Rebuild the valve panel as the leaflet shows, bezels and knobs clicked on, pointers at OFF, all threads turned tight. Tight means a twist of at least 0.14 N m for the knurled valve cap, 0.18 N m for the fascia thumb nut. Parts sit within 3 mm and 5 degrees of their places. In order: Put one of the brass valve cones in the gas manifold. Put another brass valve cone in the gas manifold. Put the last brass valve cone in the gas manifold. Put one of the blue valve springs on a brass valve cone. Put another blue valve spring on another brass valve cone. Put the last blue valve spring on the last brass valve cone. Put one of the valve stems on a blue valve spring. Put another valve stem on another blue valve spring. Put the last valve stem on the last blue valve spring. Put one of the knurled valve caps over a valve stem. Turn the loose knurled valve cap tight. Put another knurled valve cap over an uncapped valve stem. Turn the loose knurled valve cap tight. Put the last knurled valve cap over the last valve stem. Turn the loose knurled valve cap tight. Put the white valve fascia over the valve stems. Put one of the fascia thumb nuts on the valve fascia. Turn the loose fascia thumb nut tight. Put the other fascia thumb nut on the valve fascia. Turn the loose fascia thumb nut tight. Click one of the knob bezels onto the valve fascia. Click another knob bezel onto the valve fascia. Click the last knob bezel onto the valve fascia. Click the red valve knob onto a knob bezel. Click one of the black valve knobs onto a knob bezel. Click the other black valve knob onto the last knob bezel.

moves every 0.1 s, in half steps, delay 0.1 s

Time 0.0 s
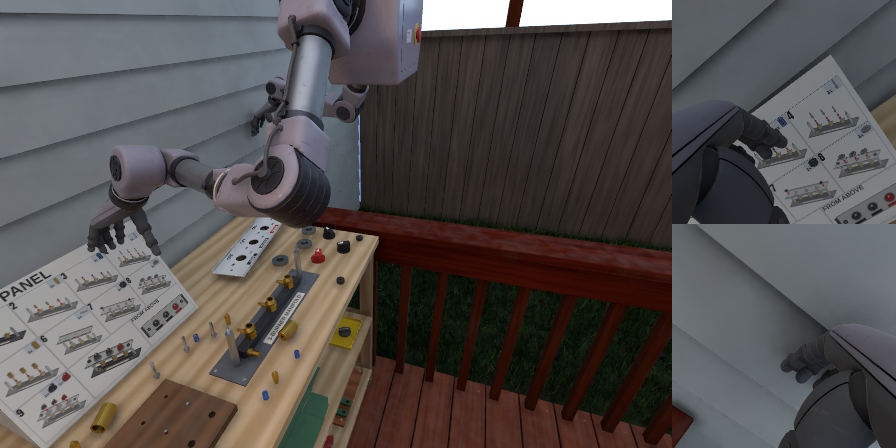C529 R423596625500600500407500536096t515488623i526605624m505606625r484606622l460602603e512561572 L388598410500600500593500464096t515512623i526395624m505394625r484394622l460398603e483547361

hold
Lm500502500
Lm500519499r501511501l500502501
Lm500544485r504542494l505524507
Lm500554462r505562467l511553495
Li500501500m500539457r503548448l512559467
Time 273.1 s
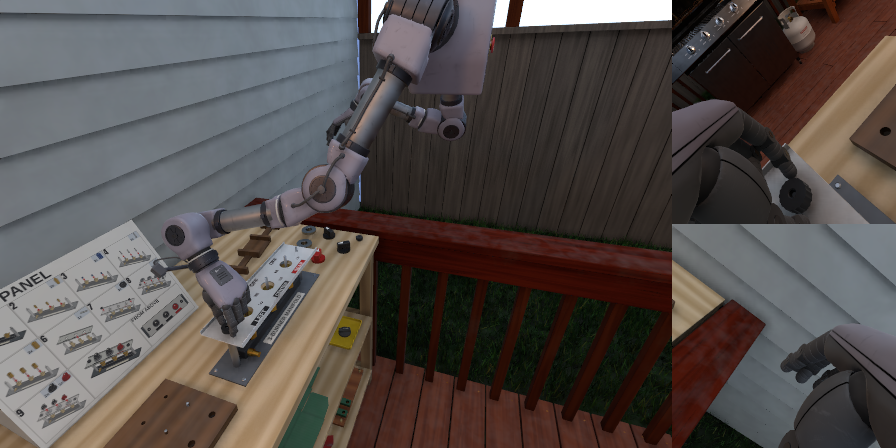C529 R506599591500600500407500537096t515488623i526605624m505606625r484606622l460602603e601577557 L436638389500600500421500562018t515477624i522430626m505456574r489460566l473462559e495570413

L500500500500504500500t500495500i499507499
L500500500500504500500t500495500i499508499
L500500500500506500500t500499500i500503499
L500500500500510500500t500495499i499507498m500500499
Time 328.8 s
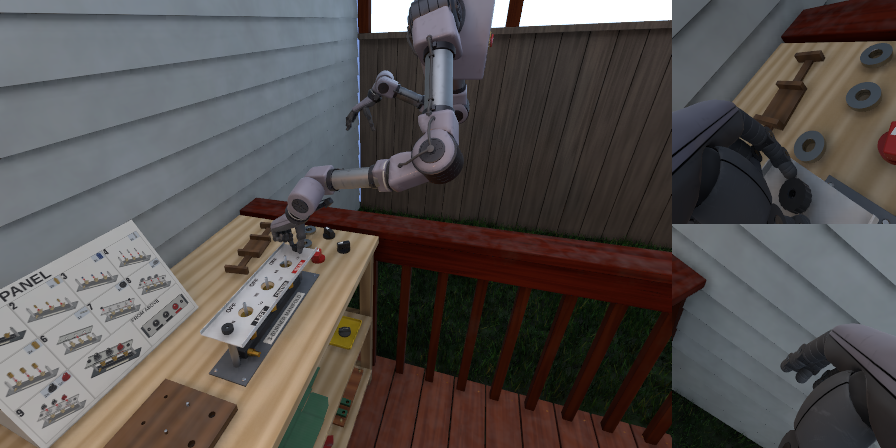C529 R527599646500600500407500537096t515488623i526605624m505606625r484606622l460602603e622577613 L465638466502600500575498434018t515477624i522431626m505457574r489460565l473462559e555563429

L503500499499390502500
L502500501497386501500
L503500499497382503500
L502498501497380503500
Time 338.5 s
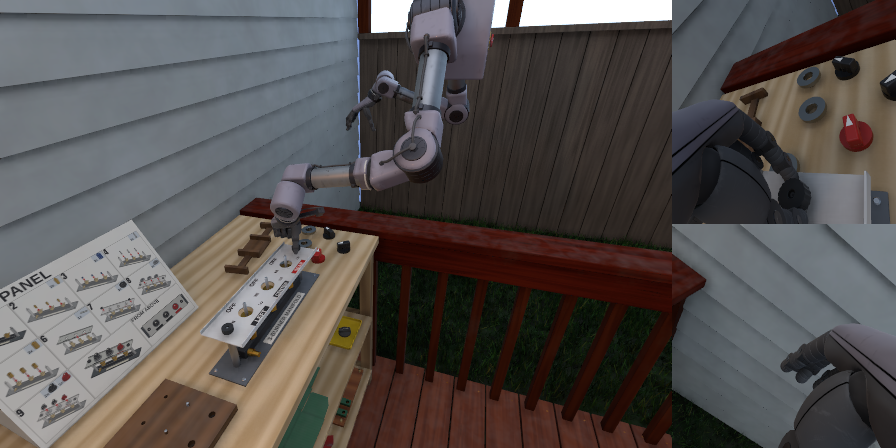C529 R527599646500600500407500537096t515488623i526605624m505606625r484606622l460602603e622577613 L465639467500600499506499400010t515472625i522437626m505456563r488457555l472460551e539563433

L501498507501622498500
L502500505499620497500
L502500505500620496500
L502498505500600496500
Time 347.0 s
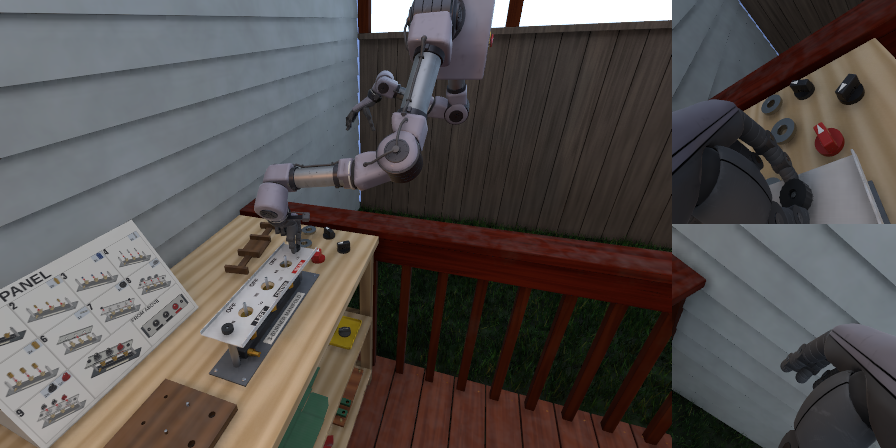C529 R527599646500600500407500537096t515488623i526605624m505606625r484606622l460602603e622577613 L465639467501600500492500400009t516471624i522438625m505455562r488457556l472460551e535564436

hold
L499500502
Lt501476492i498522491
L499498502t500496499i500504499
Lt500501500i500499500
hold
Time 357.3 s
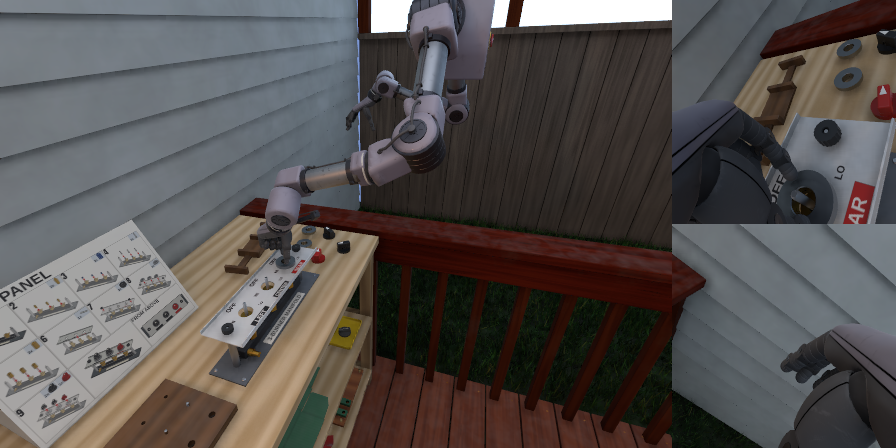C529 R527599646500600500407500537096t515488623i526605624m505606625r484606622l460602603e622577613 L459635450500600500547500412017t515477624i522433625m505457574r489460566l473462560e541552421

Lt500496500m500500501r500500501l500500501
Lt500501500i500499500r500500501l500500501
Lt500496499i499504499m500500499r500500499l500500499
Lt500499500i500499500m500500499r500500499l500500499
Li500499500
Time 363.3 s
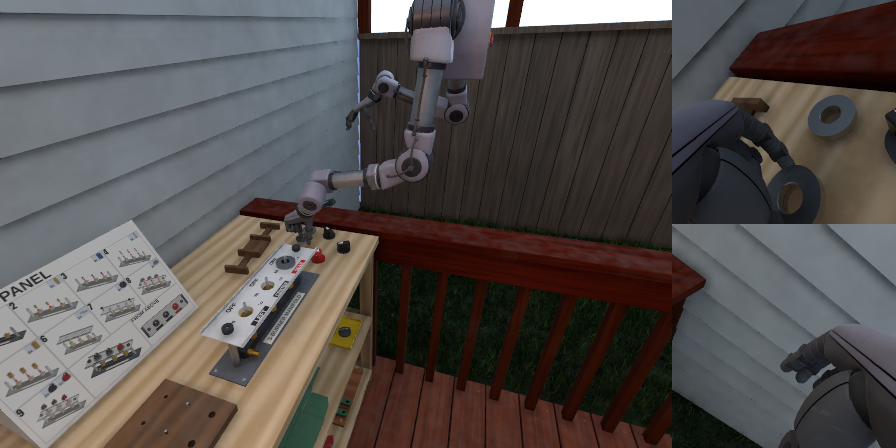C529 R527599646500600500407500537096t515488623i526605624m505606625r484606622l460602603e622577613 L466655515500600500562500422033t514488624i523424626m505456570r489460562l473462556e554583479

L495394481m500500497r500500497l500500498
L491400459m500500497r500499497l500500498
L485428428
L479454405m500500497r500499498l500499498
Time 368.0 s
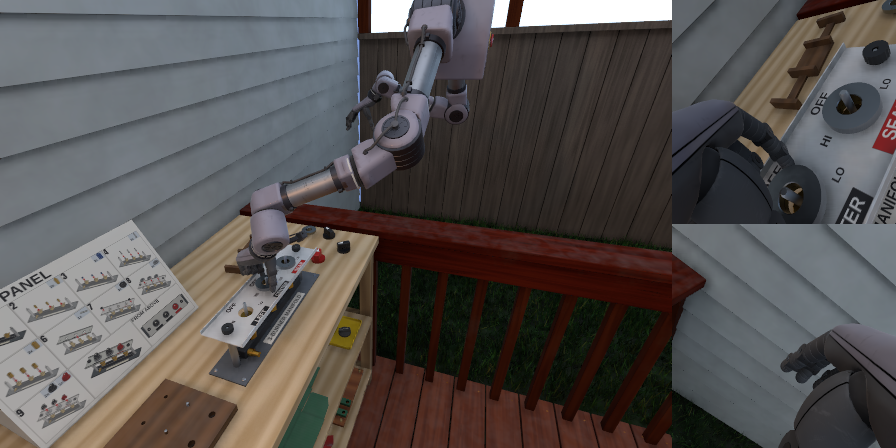C529 R527599646500600500407500537096t515488623i526605624m505606625r484606622l460602603e622577613 L450639427500600500562500422036t515489624i523422626m505455563r488457555l472460551e531551423

Lt500501500i500499500
L500498500t500503500i500497500
L500494500t500503500i500497500
L499486497t500502500i500497500m500500502r500501502l500501501
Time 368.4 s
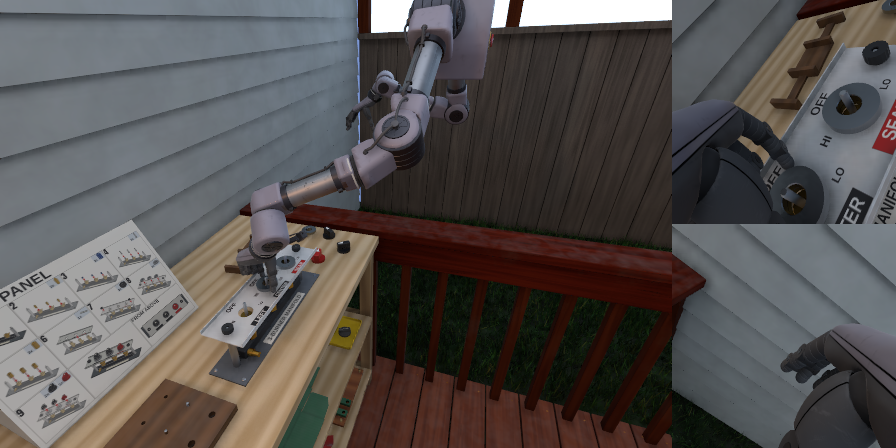C529 R527599646500600500407500537096t515488623i526605624m505606625r484606622l460602603e622577613 L450638427500600500562500422039t515492625i524420626m505455563r488457555l472460551e532550423

L498482495t500499500i500497500m500501506r500501505l500501504
L497486497t500498500i500498500r500501505l501502505
Lm500500506r500501505l500502505
Lm500500506r500501505l500501504
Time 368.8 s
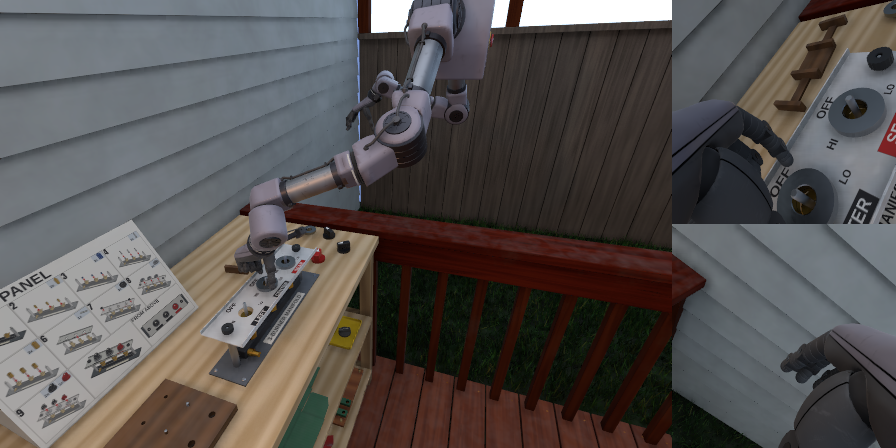C529 R527599646500600500407500537096t515488623i526605624m505606625r484606622l460602603e622577613 L450635427500600500562500422039t515491624i524417626m505456569r488458561l473462556e532549421

Lr500501504l500500503
Li500502500m500500503r500501503l500500502
L500498500t500496500i499505500
Lt500493500i499508500
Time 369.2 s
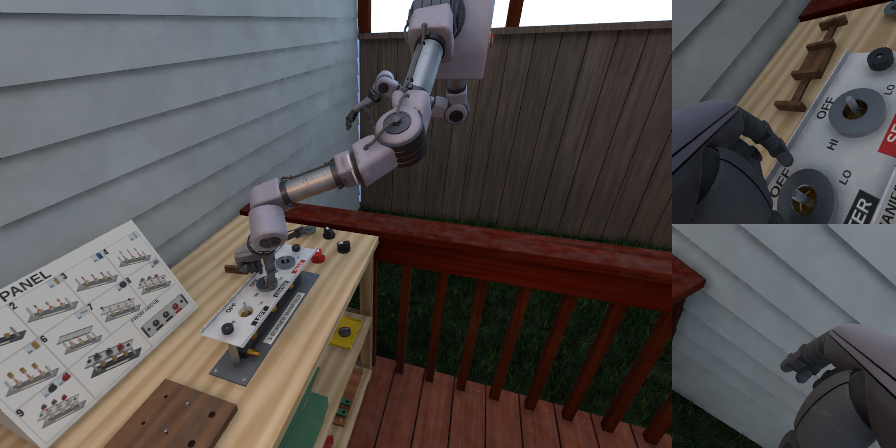C529 R527599646500600500407500537096t515488623i526605624m505606625r484606622l460602603e622577613 L450635427500600500562500422037t515490625i524419626m505456574r489460566l473462559e532548421

L501498498t500490500i499510500
Lt500490500i499510500
Lt500491500i499506500
Lt500491500i499506500
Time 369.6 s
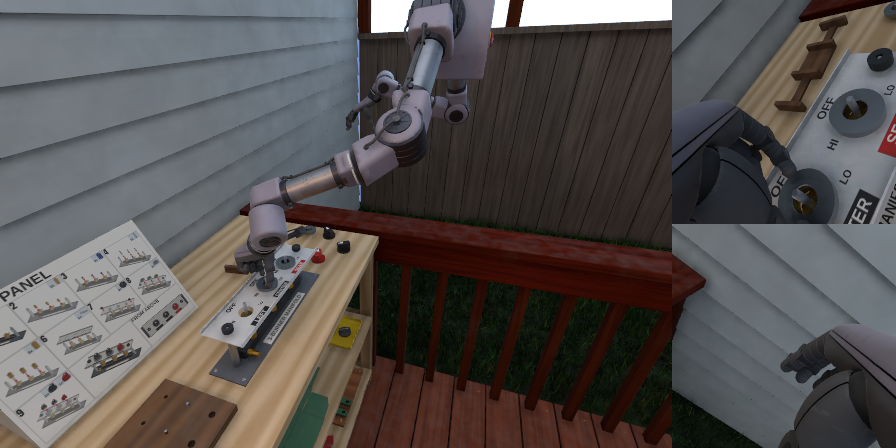C529 R527599646500600500407500537096t515488623i526605624m505606625r484606622l460602603e622577613 L450635426500600500562500422021t515479625i523430626m505456574r489460566l473463559e532548421

Lt500499499i499505499
Lt500494498i499510497m500500497r500500498l500500498
Lt500498500i500501500m500501500r500500501l500500501
Li500501500m500500501r500500501l500500501
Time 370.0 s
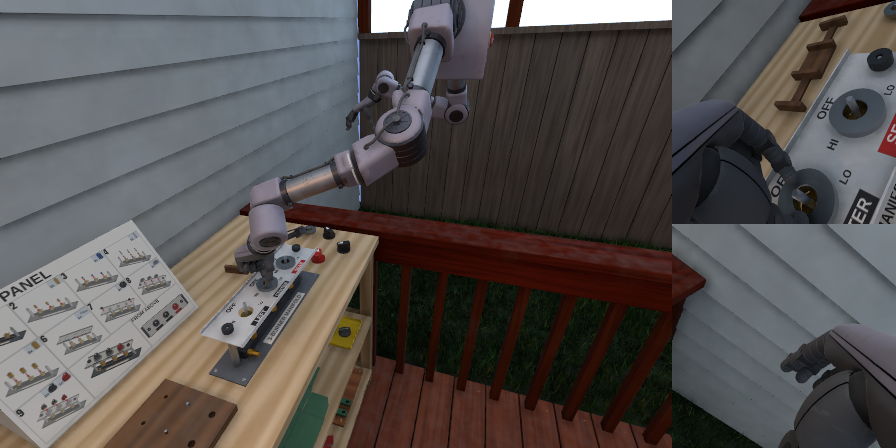C529 R527599646500600500407500537096t515488623i526605624m505606625r484606622l460602603e622577613 L450635426500600500562500422009t515472623i522439624m505457573r489460565l473463558e532548421

Lt501496499i500503499m500500499r500500499l500500499
Lt500501500i500498500m500500501r500500501l500499500
Lt500501500i500496501m500500501r500500501l500500501
Lr500500501l500500501
L500504500
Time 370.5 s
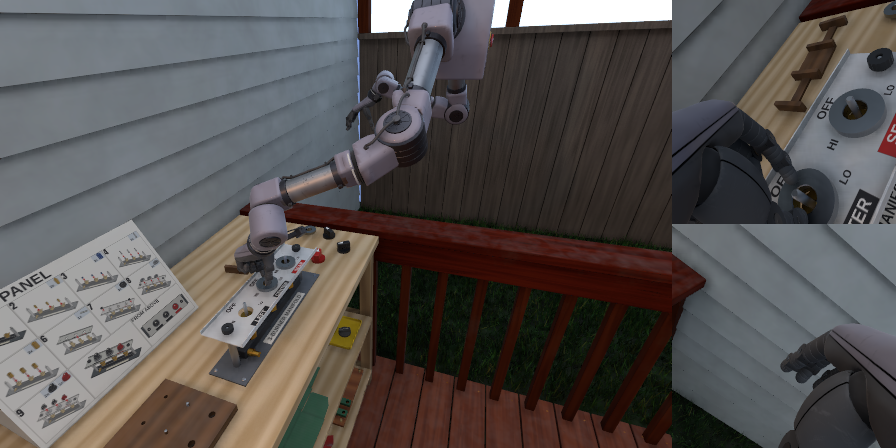C529 R527599646500600500407500537096t515488623i526605624m505606625r484606622l460602603e622577613 L450635426500600500562500422011t515472624i522435625m505457574r489460566l473462560e532548421

L500508500
L499510502
L500508500
L500508500
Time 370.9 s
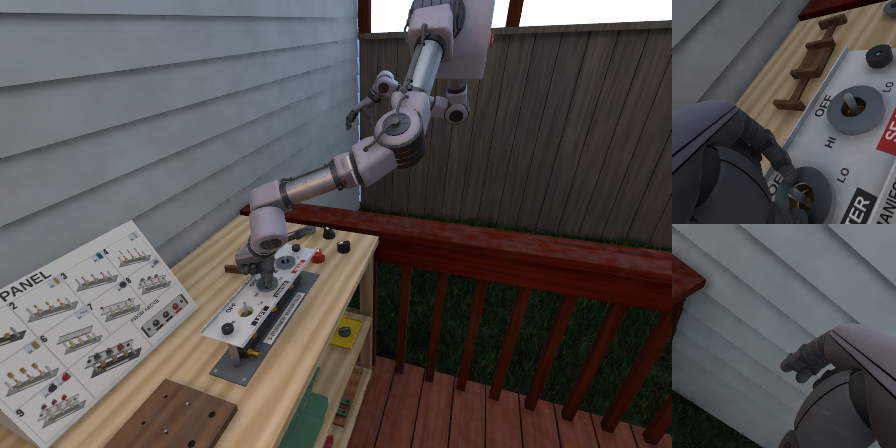C529 R527599646500600500407500537096t515488623i526605624m505606625r484606622l460602603e622577613 L450637427500600500562500422011t515472624i522435625m505457574r489460566l473462560e531549422

L501510498
L502512501t500498500i500502500
L502516501t500493499i500506499m500500497r500500498l500500498
L504518500t500489497i499510497r500500497
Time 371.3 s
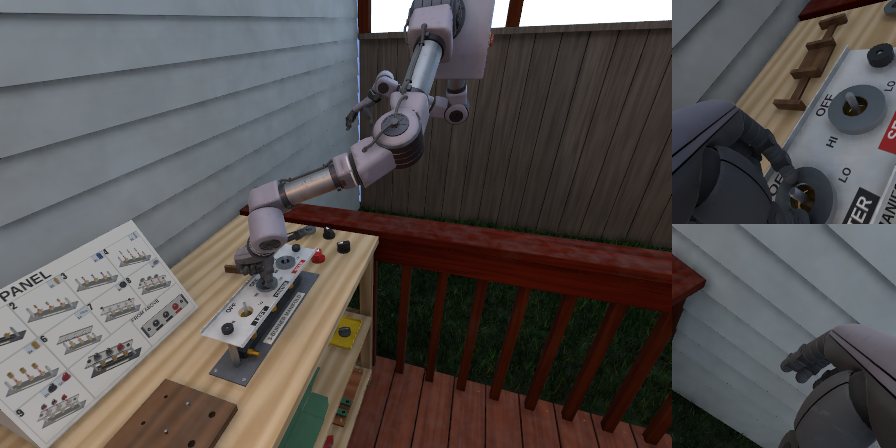C529 R527599646500600500407500537096t515488623i526605624m505606625r484606622l460602603e622577613 L449637427500600500562500422011t516473624i522436625m505457574r489460566l473462559e531550422

L504522500t500488497m500500497r500500497l500500497
Lt500491498i500506498m500500497r500500497
Lt498506503i501491503m500500503r500500502l500500502
Lt498508503i501489503
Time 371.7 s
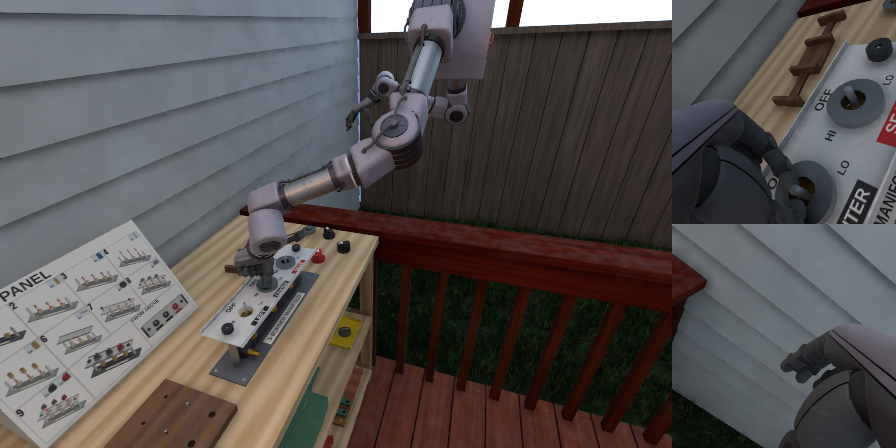C529 R527599646500600500407500537096t515488623i526605624m505606625r484606622l460602603e622577613 L449637426501600499562499422002t517467622i521442623m505457571r489460563l473462557e531550423

Lt497509503r500500503
Lt497509502i501492502
Lt496509502i501491502
L503502503500500500500t496509502i501491502
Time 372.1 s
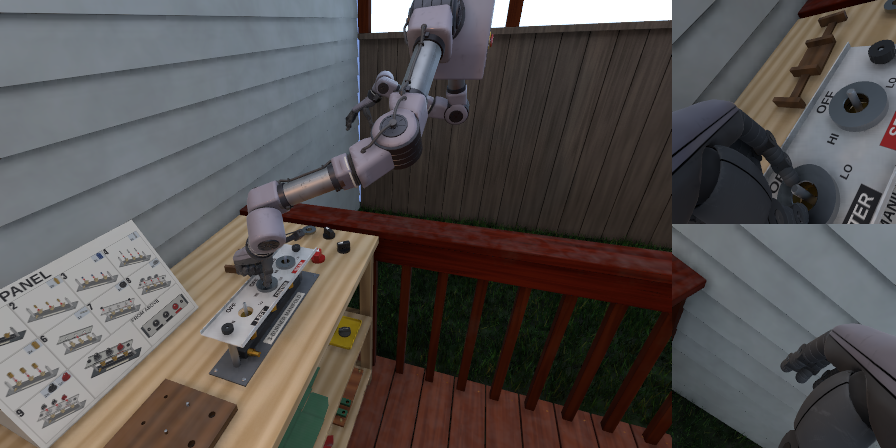C529 R527599646500600500407500537096t515488623i526605624m505606625r484606622l460602603e622577613 L449637426501600499562499422006t517469624i522439624m505457574r489460566l473462559e530550423

Lt496510502
L502504501t497508501i501493502
R500500500 Lt499503500
Lt499501500
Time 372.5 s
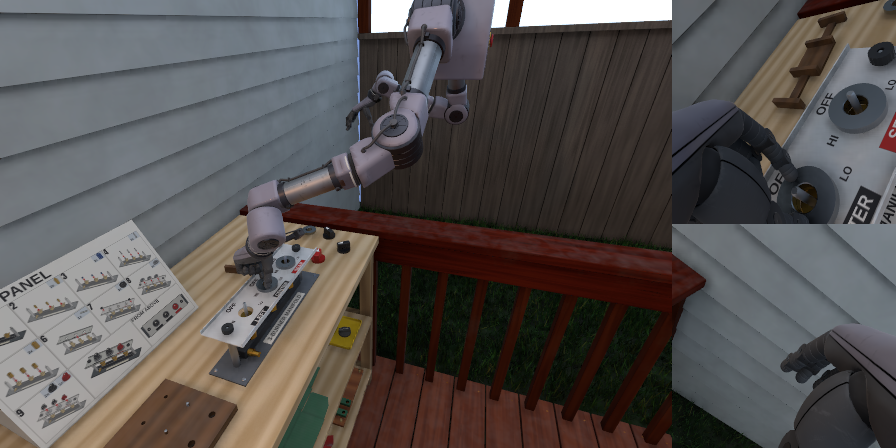C529 R527599646500600500407500537096t515488623i526605624m505606625r484606622l460602603e622577613 L449637426501600499562499422017t513477625i522433626m505457574r489460566l473462559e531550423

L502504501t500502500i501494501
L502500501t501503500i501490501
L502490501t501505499i501485500
L499466502500502500500t502507499i502483499
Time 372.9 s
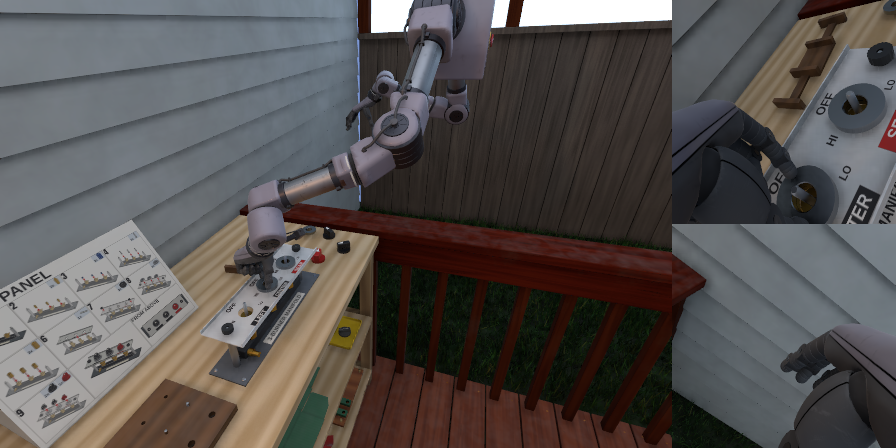C529 R527599646500600500407500537096t515488623i526605624m505606625r484606622l460602603e622577613 L449637426501600499562499422022t514479625i523427627m505457574r489460566l473462559e531550422

L501452513500504500500t501509500i501491499
L509464551500508500500t500510500
L517488589500510500500t500511500i500496500
L520502613500512500500t500511500i500493500
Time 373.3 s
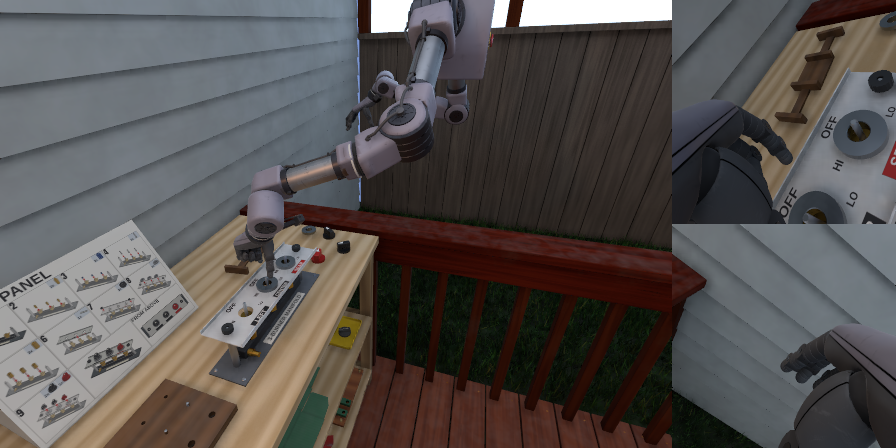C529 R527599646500600500407500537096t515488623i526605624m505606625r484606622l460602603e622577613 L451629436501600499558499419041t515491625i524414626m505457574r489460566l473462559e535545417

L517504609500512500500
L518504612502512501500
L519504614502512501500
L518504612500512500500
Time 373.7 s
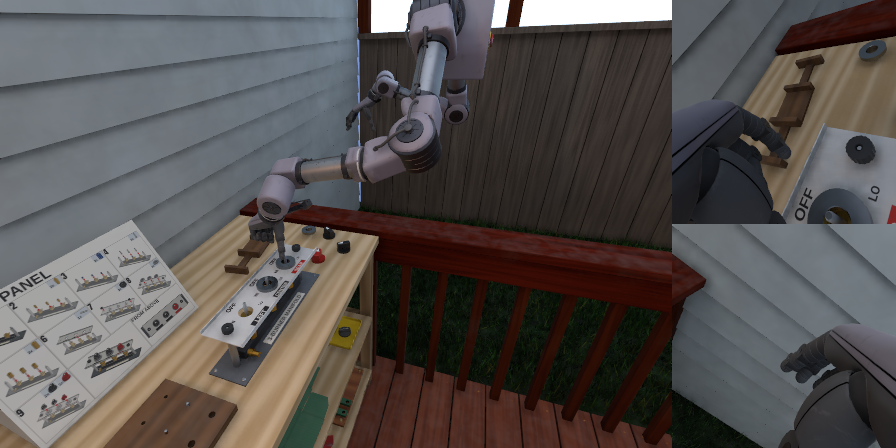C529 R527599646500600500407500537096t515488623i526605624m505606625r484606622l460602603e622577613 L455630458500600499551499414052t515499625i525408626m505457574r489460566l473462559e540555423

L518504612500512500500
L517504609502512501500
L519506610502512501500
L518506612500512500500
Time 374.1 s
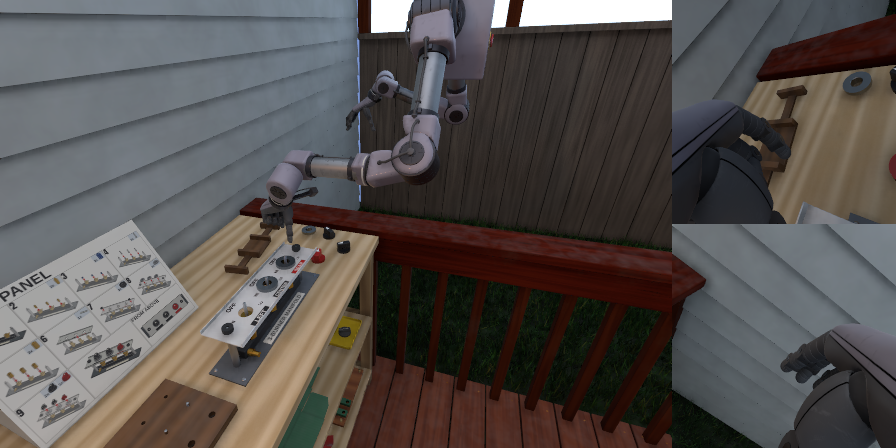C529 R527599646500600500407500537096t515488623i526605624m505606625r484606622l460602603e622577613 L458631481500600500544500410052t515499625i525408626m505457574r489460566l473462559e544568438

L520504613500512500500
L519504610500512500500
L517504609500512500500
L518504612501512498500
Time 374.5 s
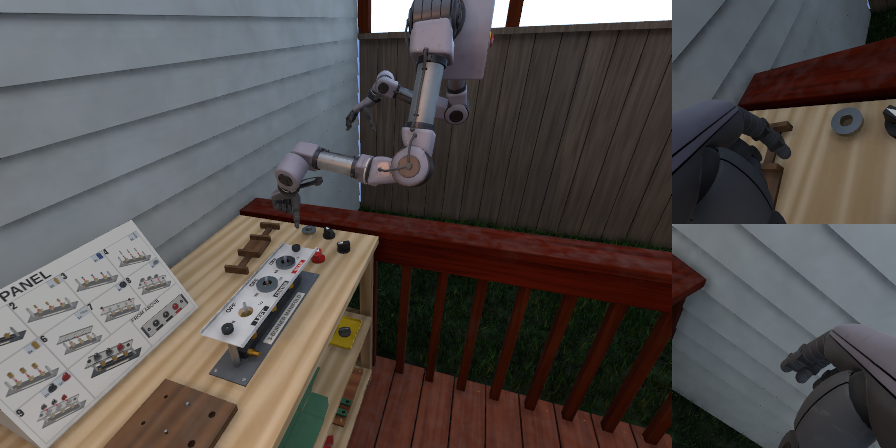C529 R527599646500600500407500537096t515488623i526605624m505606625r484606622l460602603e622577613 L462632504500600499536499407052t515499625i525408626m505457574r489460566l473462559e546579460

L518504612500512500500
L517506609500512500500
L518510607500512500500
L516526602500512500500
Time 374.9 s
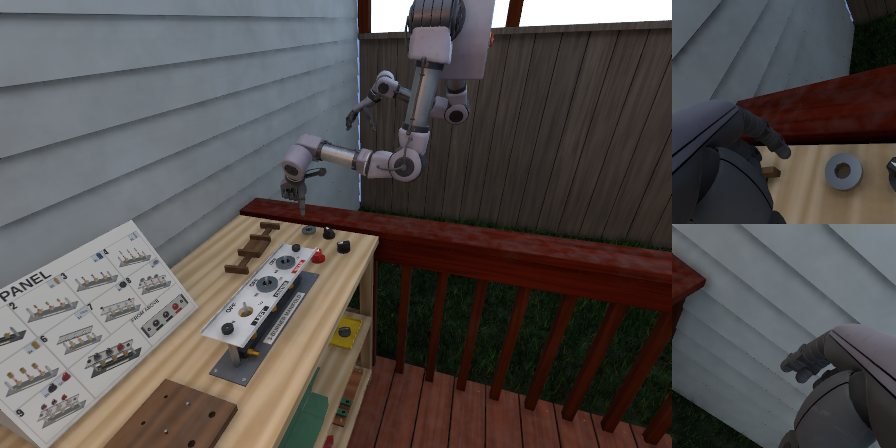C529 R527599646500600500407500537096t515488623i526605624m505606625r484606622l460602603e622577613 L465633524500600500529500404052t515499625i525408626m505457574r489460566l473462559e548582478

L516550587500514500500
L512580555500514500500
L504592526502512501500
L500584506502510501500
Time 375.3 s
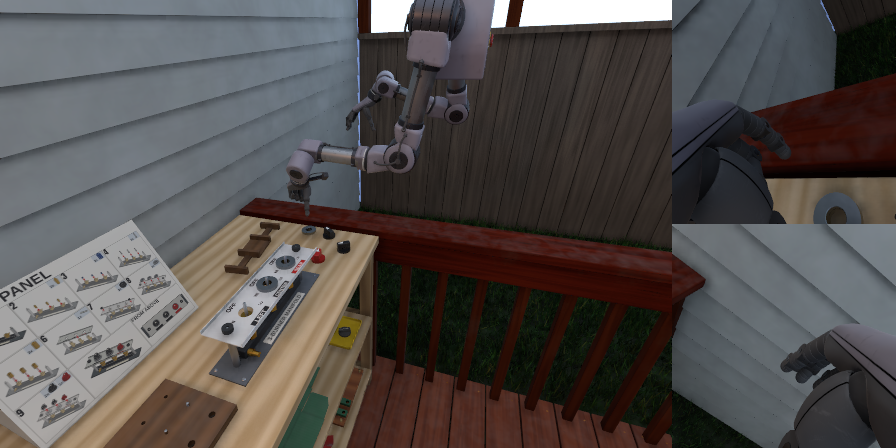C529 R527599646500600500407500537096t515488623i526605624m505606625r484606622l460602603e622577613 L468645539500600499520499402052t515499625i525408626m505457574r489460566l473462559e547582495

L500562500
L499532497499504502500
L501512498
L498500499500500500500
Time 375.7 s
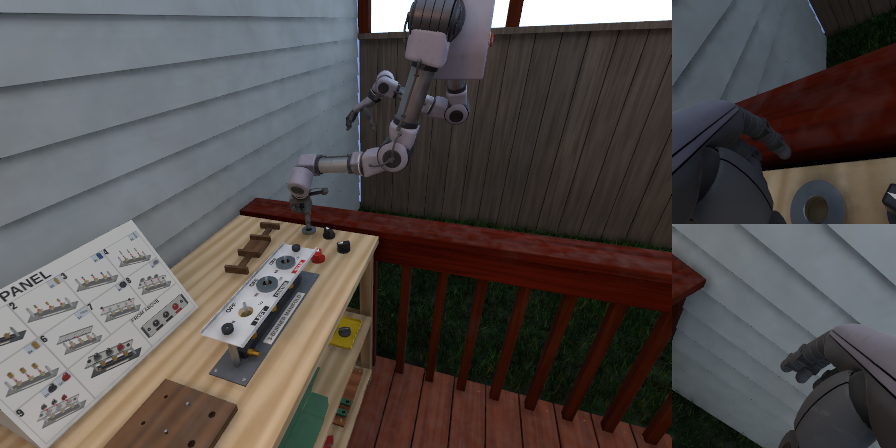C529 R527599646500600500407500537096t515488623i526605624m505606625r484606622l460602603e622577613 L468656539500600500515500401052t515499625i525408626m505457574r489460566l473462559e542581496

hold
hold
L502516501t500499500i500502500
L502532501t500497500i499505500
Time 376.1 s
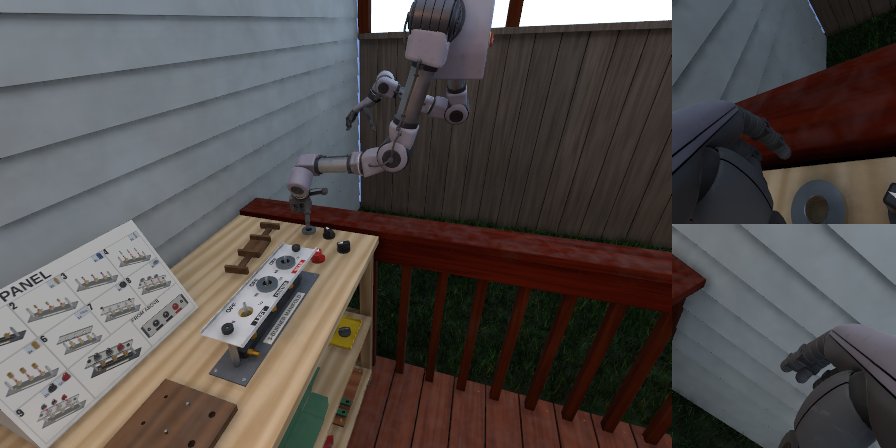C529 R527599646500600500407500537096t515488623i526605624m505606625r484606622l460602603e622577613 L468657539500600500515500401052t515499625i525409626m505457574r489460566l473462559e542581496

L502538501
L500534500t500497500i499505500
L500530500t500497500i499505500
L500526500t500497500i499505500
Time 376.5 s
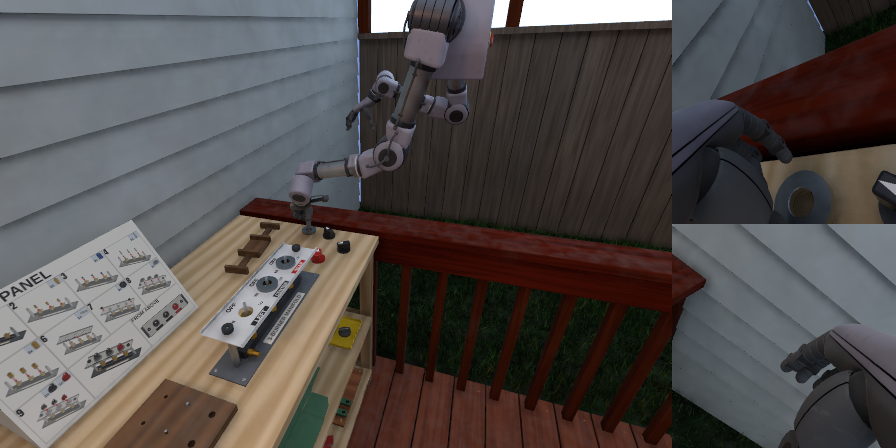C529 R527599646500600500407500537096t515488623i526605624m505606625r484606622l460602603e622577613 L468663540500600500515500401045t515496625i524414626m505457574r489460566l473462559e539580497

L501518498t500497500i499505500
Lt500497500i499505500
L500500500i499505500
Lt500498500i499505500
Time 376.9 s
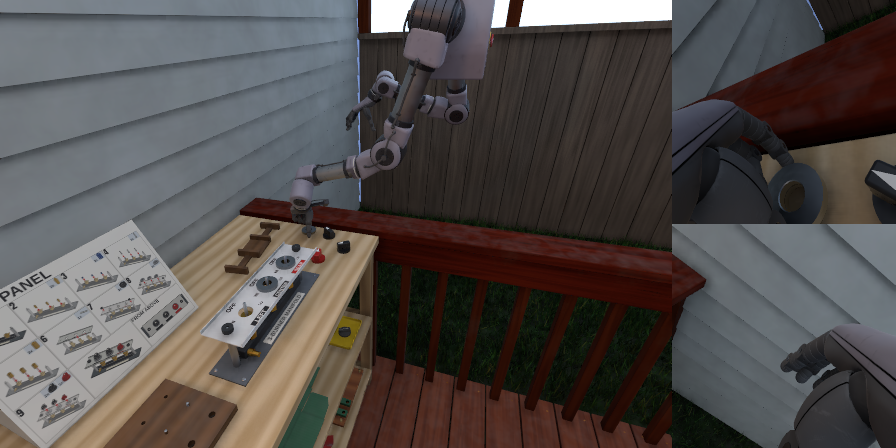C529 R527599646500600500407500537096t515488623i526605624m505606625r484606622l460602603e622577613 L468666539500600500515500401039t515492625i523421626m505457574r489460566l473462559e537580497

Lt500498500i499505500
Lt500497500i499505500
Lt500499500i500503500
L500496500t500494500i499506499m500500498r500500498l500500499
L500474500t501489500i499510498m500500497r500500497l500500497
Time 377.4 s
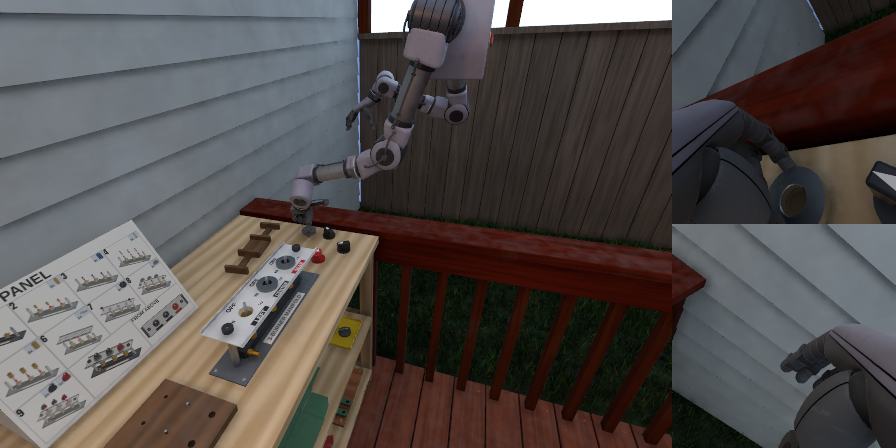C529 R527599646500600500407500537096t515488623i526605624m505606625r484606622l460602603e622577613 L468666539500600500515500401036t515492625i523425626m505457574r489460565l473462559e538580497

L500448500500498500500m500500497r500500497
L501420498500486500500t501487499i499512498m500500497r500500497l500500498
L499404493500474500500m500500497r500500497l500500498
L493410465500466500500m500500497r500500497l500500498
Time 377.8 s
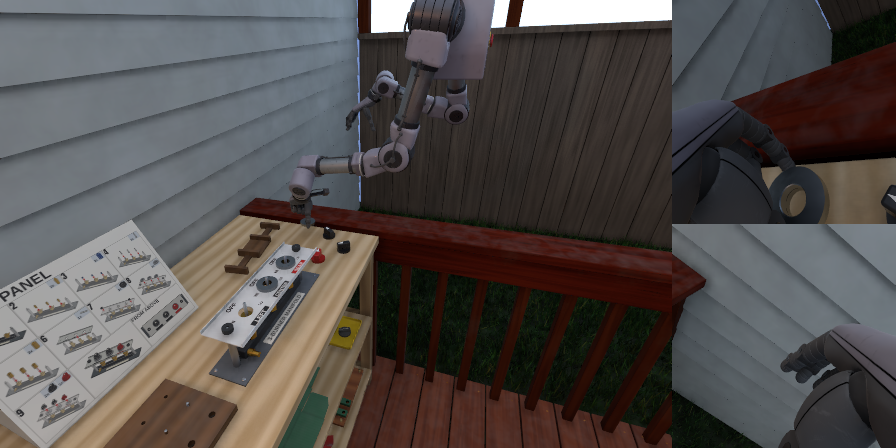C529 R527599646500600500407500537096t515488623i526605624m505606625r484606622l460602603e622577613 L468654539500600500521500402034t514490625i523426626m505456570r489460562l473462556e543581496

L487428434500462500500m500500497r500499497l500500498
L481452405500462500500
L481472396500466500500t502489499m500500497r500499498l500499498
L480482394500468500500
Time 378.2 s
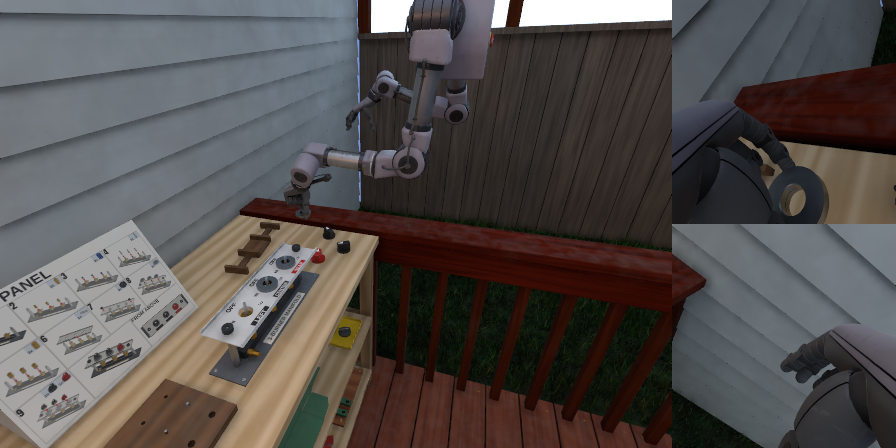C529 R527599646500600500407500537096t515488623i526605624m505606625r484606622l460602603e622577613 L465640523499600500548500412034t514490625i523426626m505456566r488459558l473462553e552583482

L479482391500468500500m500500497r500499498l500499498
L479480391500468500500
L477480390500468500500
L479480391500468500500t502488499m500499499r500499499l500499499
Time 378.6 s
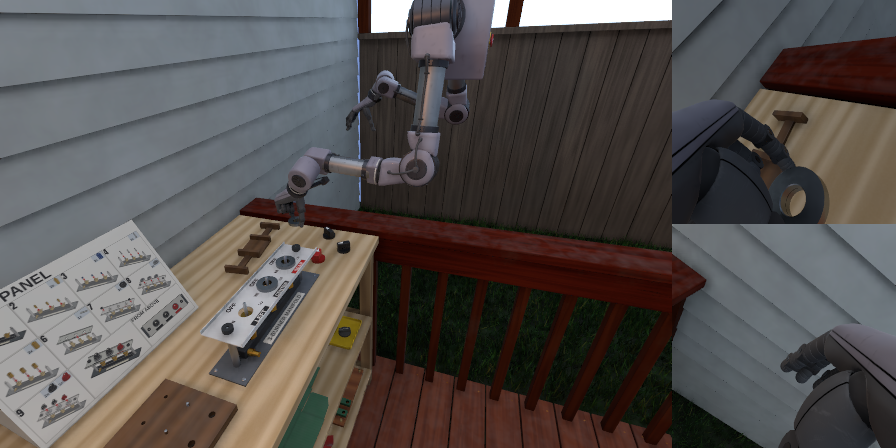C529 R527599646500600500407500537096t515488623i526605624m505606625r484606622l460602603e622577613 L461636500500600500566500425034t514490624i523426626m505456563r488458556l473461552e553580462

L480482392500468500500
L480480392500468500500
L478480393500468500500
L478480393500468500500
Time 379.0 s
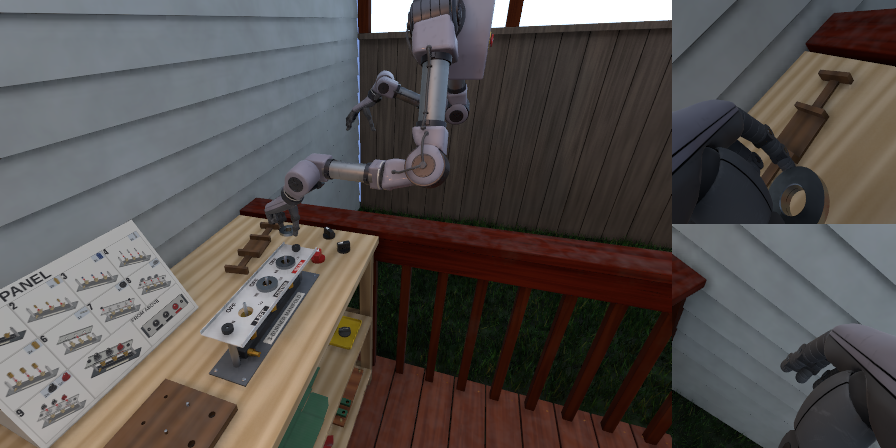C529 R527599646500600500407500537096t515488623i526605624m505606625r484606622l460602603e622577613 L456632479500600500581500442035t515490624i523426626m505455563r488457555l472460551e553572442

L479482391500466500500
L480480394499468502500
L480480394497468501500
L480482394498468499500
